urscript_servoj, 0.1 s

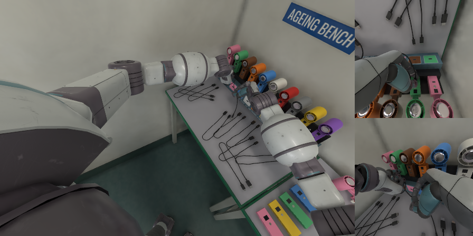R joints 50 19 -55 82 20 -41 86, 808 101 108, 18 68 -71, 97 -25 1, 0, tips 25 47 134, 30 62 135, 9 56 79. L joints 67 32 -71 70 38 -37 -126, 950 182 133, 99 -7 -11, 12 24 96, 0, tips 20 -49 152, 32 -67 155, 9 -56 79. Torso joints 554. Base. Camera 106 40 743, 48 31 -82, 54 -84 0
servoj([0.8778, 0.3318, -0.9581, 1.4314, 0.3453, -0.7218, 1.5008]) # right
rq_move(255) # right
set_thumb([0.025, 0.047, 0.134]) # right
set_index([0.030, 0.062, 0.135]) # right
set_middle([0.009, 0.056, 0.079]) # right
servoj([1.1669, 0.5537, -1.2478, 1.2287, 0.6615, -0.6491, -2.1907]) # left
rq_move(255) # left
set_thumb([0.020, -0.049, 0.152]) # left
set_index([0.032, -0.067, 0.155]) # left
set_middle([0.009, -0.056, 0.079]) # left
set_torso([0.554])
set_base([0.000, 0.000, 0.0000])

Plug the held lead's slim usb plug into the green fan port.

servoj([0.8798, 0.3307, -0.9591, 1.4250, 0.3494, -0.7185, 1.4984]) # right
rq_move(254) # right
set_thumb([0.025, 0.057, 0.129]) # right
set_index([0.030, 0.053, 0.129]) # right
set_middle([0.009, 0.055, 0.079]) # right
servoj([1.1739, 0.5373, -1.2570, 1.2055, 0.6399, -0.6459, -2.2001]) # left
set_thumb([0.023, -0.068, 0.145]) # left
set_index([0.029, -0.046, 0.146]) # left
set_base([0.000, 0.000, -0.0004])
